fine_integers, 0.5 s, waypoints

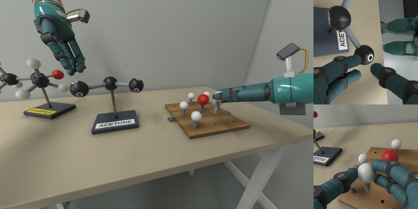R 493 -157 928, 65 68 -34, 67 -72 -18, 19, tips 0 -18 145, 12 17 146, -12 18 146. L 488 222 1001, -41 -38 -83, -87 -10 48, 12, tips 0 15 145, 12 -14 147, -12 -14 146. Base. Head 2 24. Camera 198 3 1031, 91 3 -40, 4 -100 0
49296,-15714,92756,-20966,-6703,-13514,1867,0,-1832,14511,1151,1675,14613,-1152,1816,14643,48803,22165,100120,19705,-16128,-1074,1214,0,1523,14513,1151,-1411,14666,-1152,-1391,14627,0,0,0,363,4157

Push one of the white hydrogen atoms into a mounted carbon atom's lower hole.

46177,-9608,94730,-21297,1957,-6376,446,0,194,13711,1152,290,14112,-1152,131,14051,48831,22169,100109,19705,-16127,-1073,1244,0,1545,14499,1152,-1440,14627,-1151,-1440,14625,-16,-36,1,262,4045
